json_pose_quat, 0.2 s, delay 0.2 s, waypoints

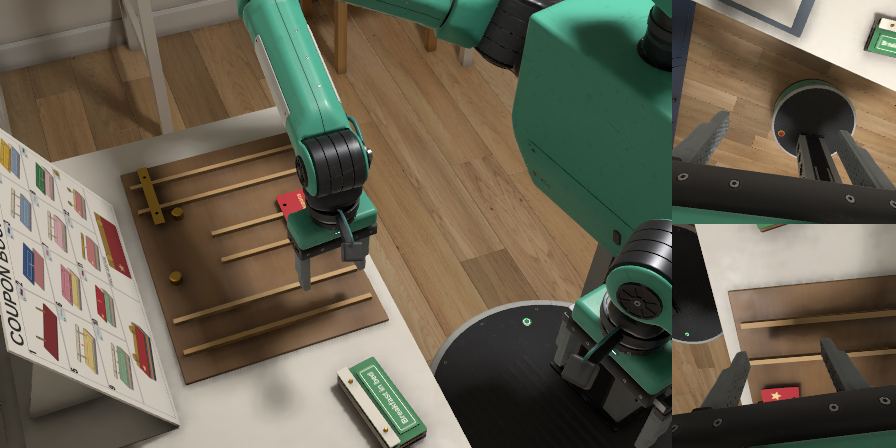R 483 -122 77, 1 0 -100, 99 -12 1, 74. L 401 279 233, 0 0 -100, 0 -100 0, 110. Base. Camera 905 539 1059, -36 -56 -75, -84 54 0
{"right": {"position": [0.483, -0.122, 0.077], "rotation": [0.003, 0.749, 0.663, 0.001], "gripper": 0.074}, "left": {"position": [0.401, 0.279, 0.233], "rotation": [0.000, 1.000, 0.000, -0.001], "gripper": 0.110}, "base": [0.000, 0.000, 0.000]}

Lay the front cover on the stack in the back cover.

{"right": {"position": [0.459, -0.214, 0.067], "rotation": [0.003, 0.750, 0.661, -0.002]}, "left": {"position": [0.401, 0.280, 0.233]}}
